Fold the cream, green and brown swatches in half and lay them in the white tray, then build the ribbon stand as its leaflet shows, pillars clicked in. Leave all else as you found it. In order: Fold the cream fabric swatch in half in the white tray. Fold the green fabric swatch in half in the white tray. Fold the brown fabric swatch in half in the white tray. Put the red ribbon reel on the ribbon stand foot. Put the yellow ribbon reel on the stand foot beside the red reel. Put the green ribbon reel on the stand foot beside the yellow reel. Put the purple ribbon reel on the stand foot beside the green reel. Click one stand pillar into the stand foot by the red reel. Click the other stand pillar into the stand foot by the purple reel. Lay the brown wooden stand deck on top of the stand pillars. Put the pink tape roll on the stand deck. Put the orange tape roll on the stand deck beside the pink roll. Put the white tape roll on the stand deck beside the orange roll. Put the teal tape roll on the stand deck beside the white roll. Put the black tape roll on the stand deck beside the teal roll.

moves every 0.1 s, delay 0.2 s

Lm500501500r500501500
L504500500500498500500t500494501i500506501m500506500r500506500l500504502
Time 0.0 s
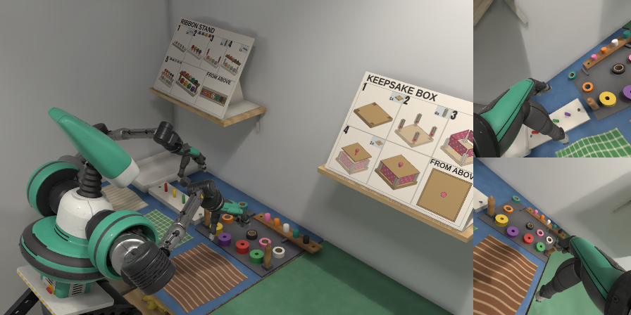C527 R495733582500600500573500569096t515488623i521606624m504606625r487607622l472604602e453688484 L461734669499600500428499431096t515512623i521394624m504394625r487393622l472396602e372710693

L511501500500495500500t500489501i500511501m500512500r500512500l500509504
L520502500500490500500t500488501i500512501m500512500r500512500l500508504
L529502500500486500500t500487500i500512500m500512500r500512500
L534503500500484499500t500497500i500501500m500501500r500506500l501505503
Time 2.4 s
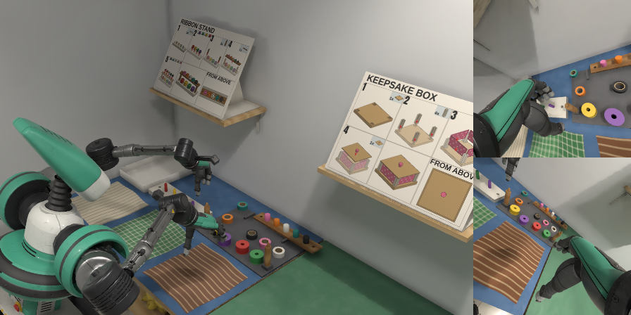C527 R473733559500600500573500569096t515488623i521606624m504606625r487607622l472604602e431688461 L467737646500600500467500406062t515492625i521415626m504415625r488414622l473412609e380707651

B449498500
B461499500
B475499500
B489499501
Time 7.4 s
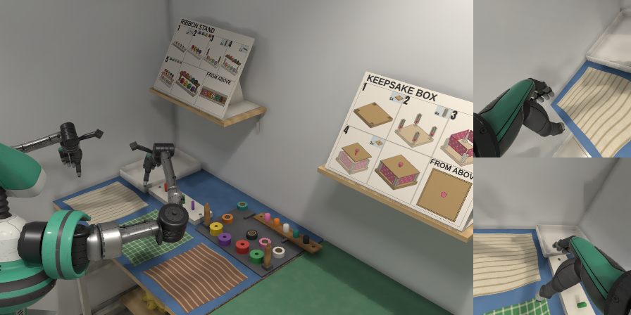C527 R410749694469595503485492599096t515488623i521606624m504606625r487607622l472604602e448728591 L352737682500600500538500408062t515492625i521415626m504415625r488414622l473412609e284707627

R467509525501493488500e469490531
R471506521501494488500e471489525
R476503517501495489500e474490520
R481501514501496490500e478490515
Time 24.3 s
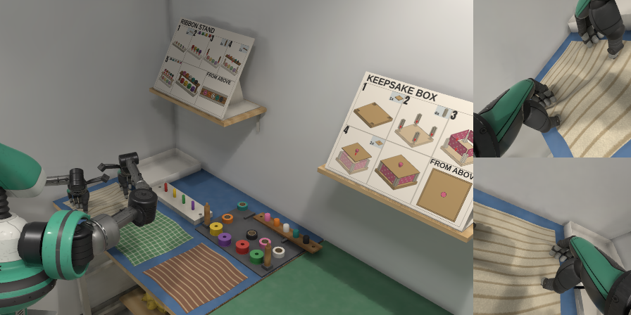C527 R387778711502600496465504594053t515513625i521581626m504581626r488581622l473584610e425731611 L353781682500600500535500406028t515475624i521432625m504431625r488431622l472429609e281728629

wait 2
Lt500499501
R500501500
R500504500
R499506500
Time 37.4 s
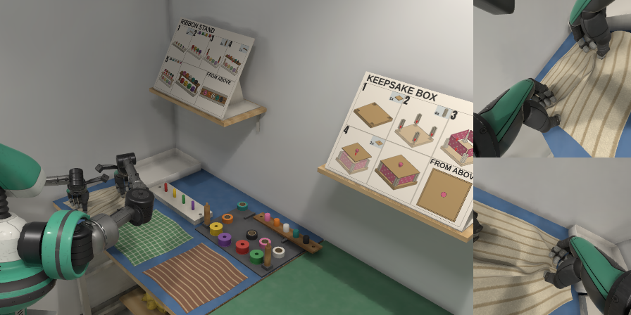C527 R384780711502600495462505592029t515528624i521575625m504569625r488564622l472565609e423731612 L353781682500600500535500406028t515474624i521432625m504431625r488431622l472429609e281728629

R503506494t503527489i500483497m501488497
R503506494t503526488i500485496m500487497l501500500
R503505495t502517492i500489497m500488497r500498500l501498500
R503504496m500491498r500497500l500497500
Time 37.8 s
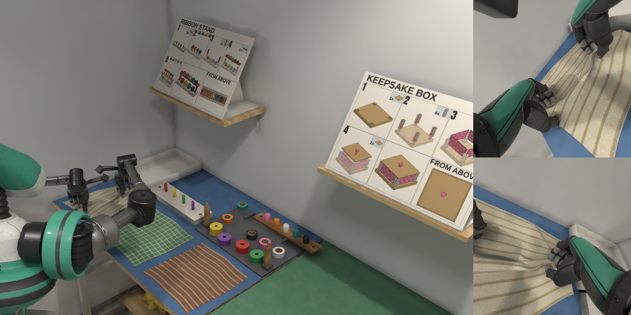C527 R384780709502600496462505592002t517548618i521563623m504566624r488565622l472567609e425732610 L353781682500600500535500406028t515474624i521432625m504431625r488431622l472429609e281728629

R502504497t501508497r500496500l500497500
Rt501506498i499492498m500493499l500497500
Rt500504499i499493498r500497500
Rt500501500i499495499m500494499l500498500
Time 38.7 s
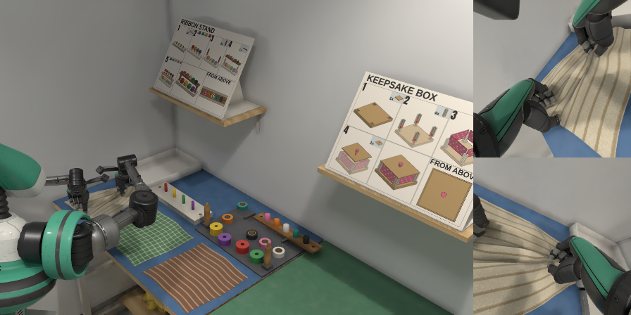C527 R385780708502600496462505592000t516546620i521563624m504560624r488559622l472562609e426732610 L353781682500600500535500406027t515474624i521433625m504432625r488432622l472430609e281728629

R500504501501500501500t499469503i500518501m501517501r500521500l500516501e502499499 L501502500t500497500i500506500m500505500r500505500l500505500
R499504502501500501500t499475502i500519502m500517502l500513500 L500503500t500497500i500505500m500505500r500505500l500505500
Rt500484500i500517501m500520501r500509499l501511499 L500503501i500506499m500505500r500505500l500505500
R499504501500500500500t500490500i500514501m500518501 Lt500497500i500508499m500505500r500506500l500505500
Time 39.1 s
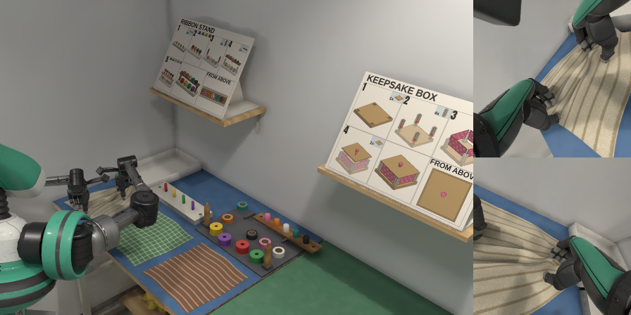C527 R385780709501600498462502593041t515517624i521575625m504572624r487579622l472578611e427732609 L353781681500600501535501406017t515470624i521437626m504438625r488438622l472436609e281728629

Rt500497500i501513500m500517501 Lt500497500m500505500r500506500l500505500
Rt500501500i501510500 Lt500496500i500502499m500505500r500506500l500506500
Lt500496500m500505500r500506500l500506500
Rt500503500i500503500m500505501r500498500l500498500 Lt500496500m500506499r500506500l501506500
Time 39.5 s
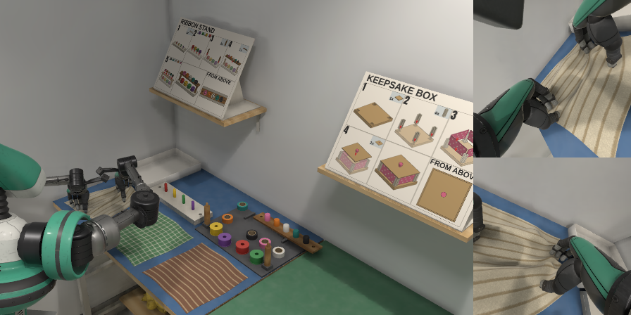C527 R385780709500600499462501593061t515509624i521585625m504585624r487583622l472585610e427732609 L353781682500600501535501406010t515467624i521441626m504443626r488446622l472443609e281728629

Rt500508500i499496500m500499501r500497500l500497500 Lt500495500m501501499r500506499l501506500
Rt501514499i499492500m500497501r500497500 Lt500495500i500499500
Rt501516498i499490499m500496500r500498500 Lt500495500
Rt501512498m500495500r500497500l500497500 Lt500495500r500501500
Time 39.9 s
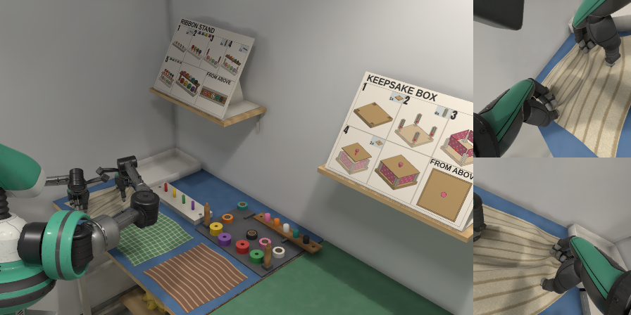C527 R384780709500600499462501593053t515516624i521583626m504584625r487581622l472582610e427732609 L353781682500600500535500406005t515462624i521441625m504444625r487452622l473450610e281728629

Rt500504499i500494499m500494500r500494500l500495500 Lt500494500i500499500
Rt500499500i500498500r500494500l500494500 Lt500493499
Rt499496501r500495500 Lt500495499r500494500l500497500
Rt499496501l500497500 Lt502484494i500507498m500504499l500494500
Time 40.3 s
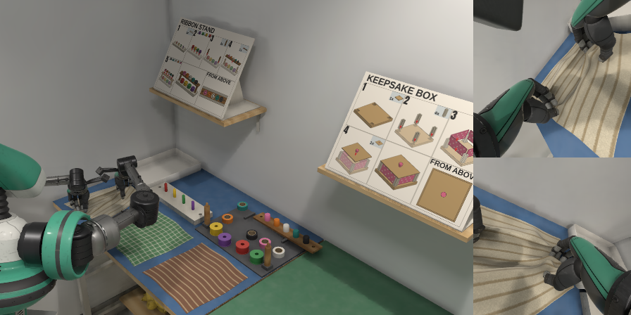C527 R384780709500600499462501592037t516526623i521575625m504583625r487575622l472577610e427732610 L353781681500600500535500406002t515459625i521440625m504444625r487453622l473451609e281728629

Rt500496501i500501500 Lt504473487i499513495m500507497
Rt500488501i500508501m500499501r500510500l501508500 Lt505467482i499517494m500509496
Rl501508500 Ll500499500
Rt500490500l500508499
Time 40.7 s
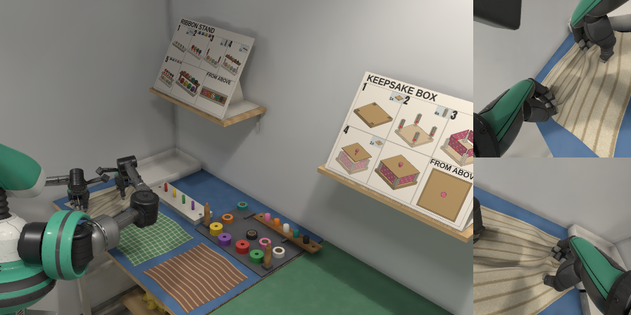C527 R384780709500600499462501592044t515521624i521577625m504582625r487575622l472576610e427732610 L353782682500600500535500406000t515456624i521441625m504445625r487447622l473445609e281728629

Li499516493r500501500l500501500
Rt500498500 Lt505468482
Rt500506500i500497499m500497500r500496500l500496500 L499501500
R500501499t500512500i500492499m500491500r500491500l500490500 L499499500
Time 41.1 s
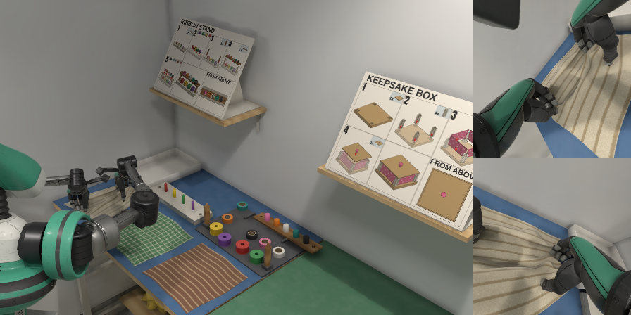C527 R384780709500600499462501592056t515511624i521582626m504583625r487583622l472584609e427732609 L353782682500600500535500406000t515456624i521442625m504445625r487447622l473446609e281728629

R500497499498499499500t500512500i500488500m500488500r500488500l500489500 L499495500
R500491500498498499500t499500500i500499500m500499500r500496500l500498500 L500490500m501509496
R500486500499497500500t501513497i500493499m500497499r500497500l500498500 L500485500
R499487500t500501500i500497500m500497500r500497500l500498500 L500483500
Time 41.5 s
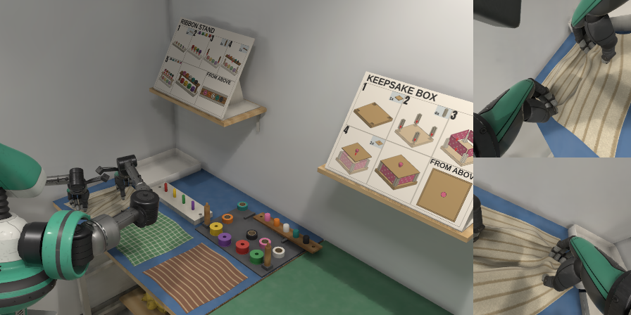C527 R384779709501600498461503592037t515521624i521573625m504574625r487572622l472574609e426731610 L353780682500600500535500406000t514456624i521442625m504444625r487448622l473446609e281728629

R498491500t500502500m500495500 L500483501
R497495500t499497502i500499501m500496501r500498500 L501483502
R498497500t500504500i500498500m500499500r500497500l500496500 L501483502
R498498500t501517496i500491498m500496499r500496500l500496500 L500482501
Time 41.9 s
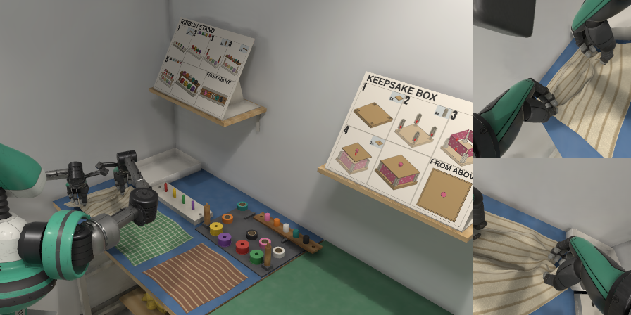C527 R384775709501600497459503591032t515524624i521570625m504572625r488570622l472572609e426729610 L353773682500600500535500406000t515456624i521442625m504444625r487448622l473446609e281725629

R498497500t500504499i500498499m500498499r500501500l501500500 L500483501e501489500
R497498500t500495500i500502500m500499500r500502500l500502500 L500487501
R498499500t499490502m500500501 L501491500
R499500500 L500495500
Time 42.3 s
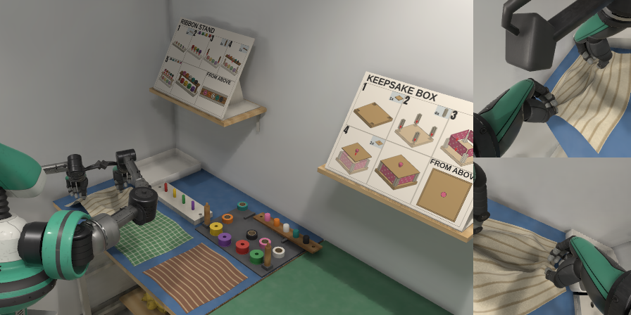C527 R383774709501600497459503591022t515531623i521566625m504569625r487569622l473571609e425729611 L353766683500600500535500406000t515456624i521442625m504444625r487448622l473446609e282721629

L500498500
hold
hold
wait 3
L501501499
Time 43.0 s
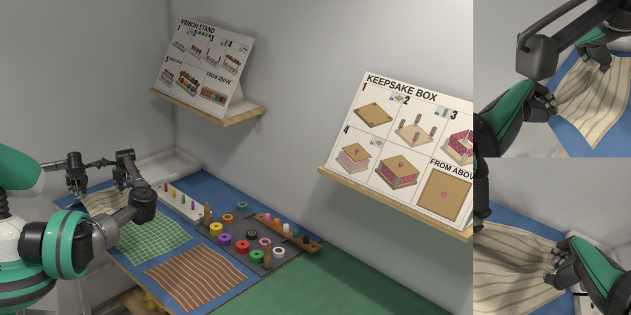C527 R383774709501600497459503591029t515525624i521569625m504569625r487570622l472571609e425729611 L354765683500600500535500406000t515456624i521442625m504444625r487448622l473446609e282721629

hold
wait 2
R501501501t500503500i500498500m500496500r500496500l500496500
R503502503t500505500i500496500m500495500r500495500l500495500
R505504505501501500500
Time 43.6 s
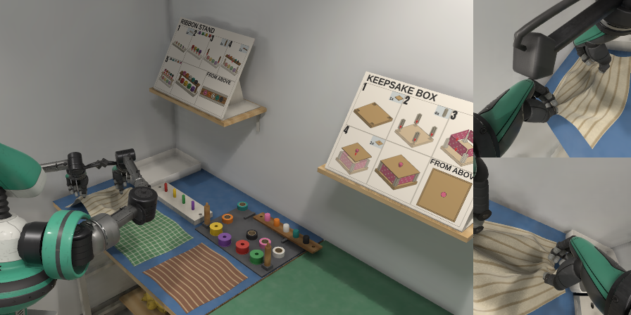C527 R383774710501600497459503591029t515525624i521569625m504569625r487569622l472571609e425729611 L354766683500600500535500406000t515456624i521442625m504444625r487448622l473446609e282721629

R506505506501502500500i501500500m500499500r500495500l500496500
R506507505501502500500t501509498i500496499m500497499r500495500l500495500
R505507505501502500500t500501500i500499500m500499500r500498500l501498500
R503509503t501505499i500497500m500498500r500497500l501497500
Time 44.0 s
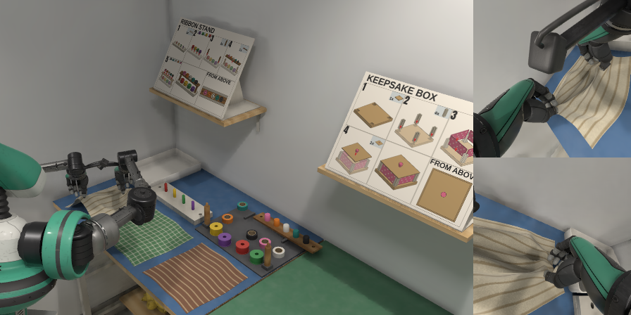C527 R385776712501600498461502592019t515531624i521565625m504565625r487562622l472565609e424730611 L354766683500600500535500406000t515456624i521442625m504444625r487448622l473446609e282721629

R501510501t500506498i500497499m500497499
R500510500t500505498i500497499m500497499r500497500l500497500
R500507500t500501500i500499500
Rt500497501i500501501
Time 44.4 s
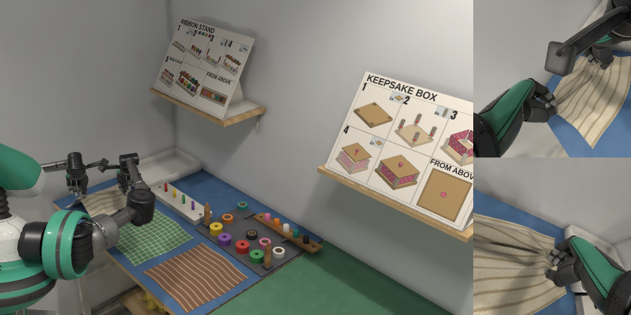C527 R386780713501600499462502592009t516537622i521561624m504562625r487559622l473562609e423732611 L354766683500600500535500406000t515456624i521442625m504444625r487448622l473446609e282721629

Rt500496502m500500501
Rr500499500l500499500
Rt500497501
Rr500498500l500499500
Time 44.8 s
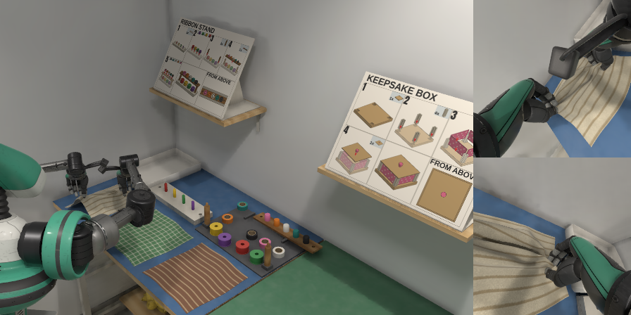C527 R386780713501600499462501592012t515534624i521561625m504561625r487557622l472559609e423732611 L354766683500600500535500406000t515456624i521442625m504444625r487448622l473446609e282721629

Rt500501500i500500501m500499500l500499500
Rt501510497i500495499m500497499
Rt502521492i499489497m500494498
R500503499t503529487i499484494m501491497r500499500l500499500
hold
Rm501491497r500499500l500498500 L500499500
Rt503523488i500485494r500498500
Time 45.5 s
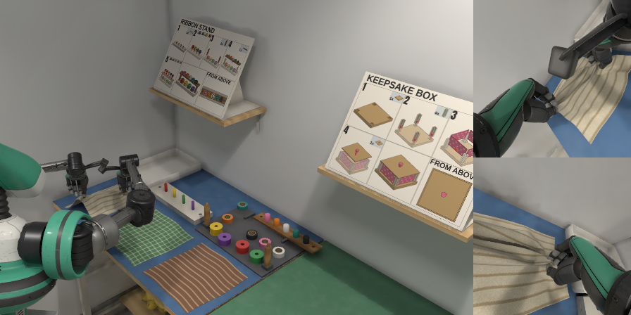C527 R386780713501600499462501592001t516543621i521559625m504559625r487557622l472558609e423732611 L354766683500600500535500406000t515456624i521442625m504444625r487448622l473446609e282721629

Ri499484494m500490496r500497500l500498500
hold
Rm500490496
Rt503524488i500483493r500497499l500499500
R501503499t503523489i500484494r500498499
R501501499t502511495i500492497m501497498r500503500l500505501
R501500499t500493501i500504499m500506499r501508500l500512501
Rt499482503i501510500m500511500r501513500l500511500
Rt499480503i501511501m500511501r500509499l500511499
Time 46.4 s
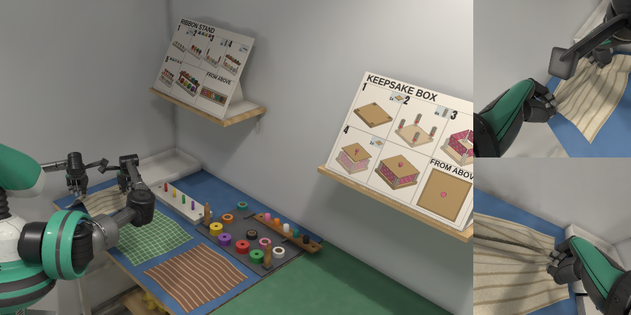C527 R386780713501600499462501592001t516543621i520559625m504559625r487556622l472558610e423732611 L354766683500600500535500406000t515456624i521442625m504444625r487448622l473446609e282721629

Rt499482502i501509501r500508500
Rt500494501i500507501m500505501
R499500500t500499500
Rt500503500
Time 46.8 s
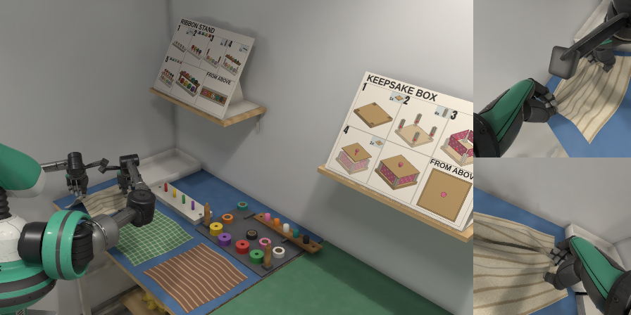C527 R386780713501600499462501592032t515522624i521569625m504569625r488568622l472571609e423732611 L354765683500600500535500406000t515456624i521442625m504444625r487448622l473446609e282721629

hold
Rm500501500
Ri500501500
hold
Rm500500501
R500499500i501500501
R500494499
R501490498m500499500
